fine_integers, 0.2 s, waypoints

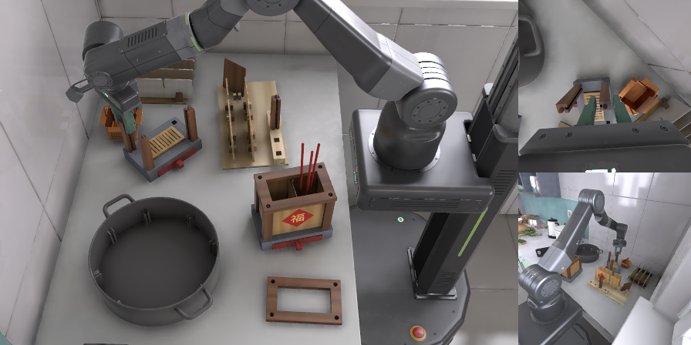R 701 -2 928, -1 -1 -100, 70 -71 0, 30. Camera 393 872 1893, 0 -61 -79, -100 -2 1
70102,-182,92762,29036,11862,-165,3031

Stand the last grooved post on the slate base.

69718,-278,95668,29038,11862,-167,3331
